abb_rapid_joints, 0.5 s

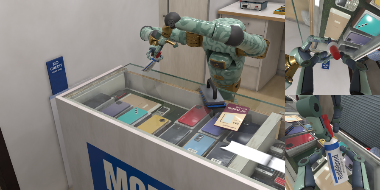R joints 90 77 -68 132 62 -36 105, 440 -152 135, 79 54 -30, 61 -70 36, 24, tips 0 -17 96, 0 17 97. L joints 124 1 -89 63 -61 78 80, 443 -136 165, 9 -43 -90, 97 26 -3, 20, tips 0 17 96, 0 -14 96. Torso joints 271. Camera 1450 636 652, -67 -57 -48, -63 77 -4
T_ROB_R: MoveAbsJ [89.6,77.4,-67.7,132.0,62.3,-35.6,104.8], vmax, fine, tool0;
T_ROB_R: g_MoveTo 23.8;
T_ROB_R: Set_thumb [0.0,-17.3,95.9];
T_ROB_R: Set_index [0.0,17.4,97.3];
T_ROB_L: MoveAbsJ [124.3,1.3,-89.2,62.9,-60.7,77.6,79.8], vmax, fine, tool0;
T_ROB_L: g_MoveTo 20.3;
T_ROB_L: Set_thumb [0.0,17.0,96.2];
T_ROB_L: Set_index [0.0,-14.2,96.1];
Set_torso [270.7];

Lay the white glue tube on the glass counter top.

T_ROB_R: MoveAbsJ [89.7,77.5,-67.6,132.0,62.6,-35.6,104.7], vmax, fine, tool0;
T_ROB_R: g_MoveTo 9.0;
T_ROB_R: Set_thumb [0.0,-10.0,93.7];
T_ROB_R: Set_index [0.0,6.6,93.7];
T_ROB_L: MoveAbsJ [120.4,10.1,-87.3,73.0,-58.3,67.0,78.7], vmax, fine, tool0;
T_ROB_L: g_MoveTo 25.0;
T_ROB_L: Set_thumb [0.0,18.0,96.5];
T_ROB_L: Set_index [0.0,-17.8,97.0];
